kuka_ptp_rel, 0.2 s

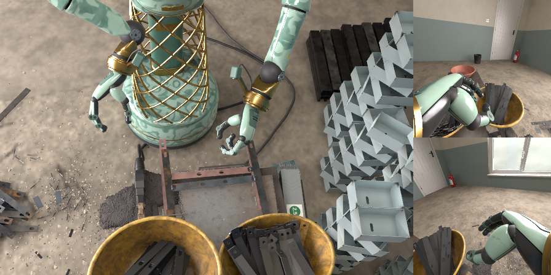R joints 121 27 46 119 56 82 19, 471 -174 398, 71 19 -68, 13 -98 -15, 44, tips 13 11 104, 18 68 105, 3 67 105. L joints 112 20 27 81 -78 17 85, 543 52 373, 8 -76 -64, -100 -7 -4, 7, tips 14 -25 90, 15 -54 92, 5 -36 62. Torso joints 434. Camera 957 -97 1184, -47 13 -87, 17 98 6

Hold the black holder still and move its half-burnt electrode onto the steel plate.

R: PTP_REL {A1 -0.86, A2 -5.84, A3 3.59, A4 -9.92, A5 9.75, A6 1.81, A7 -4.99}
R: GRIP(44.4)
L: PTP_REL {A1 1.87, A2 -12.15, A3 -7.68, A4 -10.05, A5 -20.35, A6 2.45, A7 30.68}
L: GRIP(8.4)
